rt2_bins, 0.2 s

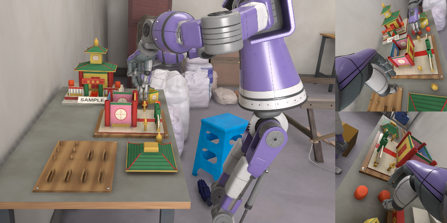R 441 -297 837, 0 0 -100, 9 100 0, 40, tips 15 19 124, 24 74 125, 6 74 125, -10 40 66. L 392 166 1025, 0 0 -100, -66 75 -1, 19, tips 15 -30 124, 23 -64 125, 7 -64 125, -10 -40 66. Base. Camera 205 1343 1346, 7 -94 -33, -99 -9 5

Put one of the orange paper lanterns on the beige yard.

0 128 128 128 128 128 128 149 128 128 128 128 128 128 128 128 128 128 128 128 128 129 128 127 128 126 203 128 128 128 128 128 128 128 128 128 128 128 128 128 128 128
